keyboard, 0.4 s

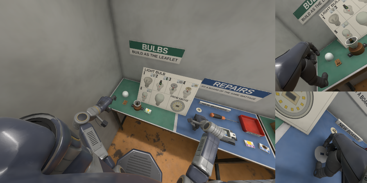R 428 704 250, 1 100 0, 44 0 90, 30, tips 16 16 107, 16 79 108, 6 44 69, -10 41 61, -22 41 55. L -173 565 338, 21 88 42, -40 47 -79, 37, tips 15 -11 113, 15 -82 114, 6 -43 74, -10 -40 66, -21 -39 60. Base. Camera 704, 0 78 63, 100 0 0

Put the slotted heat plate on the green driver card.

R> r26 s1 x3
